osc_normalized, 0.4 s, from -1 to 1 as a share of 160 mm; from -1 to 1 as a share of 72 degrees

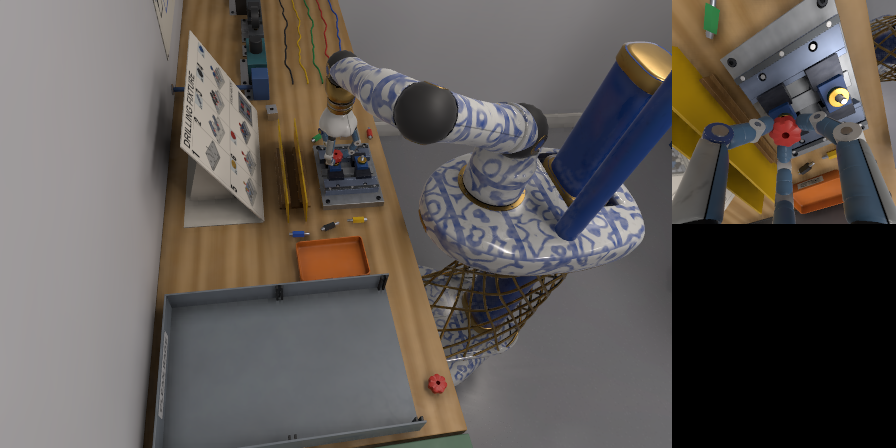R 403 -181 84, 0 0 -100, -50 87 0, 29, tips 0 -21 145, 22 11 146, -19 11 146. Base. Camera 607 651 910, -16 -59 -79, -98 17 7

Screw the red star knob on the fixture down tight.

[0.000, 0.000, 0.000, 0.000, 0.000, 0.000, 0.45, 0.000, -0.130, 0.044, 0.168, 0.083, 0.078, -0.156, 0.091, 0.078, 0.000, 0.000, 0.000]
